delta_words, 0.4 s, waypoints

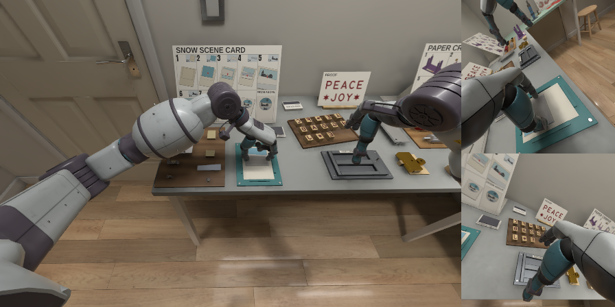R 362 400 379, 0 100 0, 29 0 96, 119, tips 21 -14 152, 30 130 154, 6 130 155. L 97 524 415, 0 100 -1, -100 0 -2, 36, tips 22 -19 153, 21 -96 155, 8 -55 93. Base. Head 17 51. Camera 557, 0 77 64, 100 0 0

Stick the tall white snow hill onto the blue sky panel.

R right 0 L down 1 away 5 close 8t500494500i501505500m500500499 B500500500
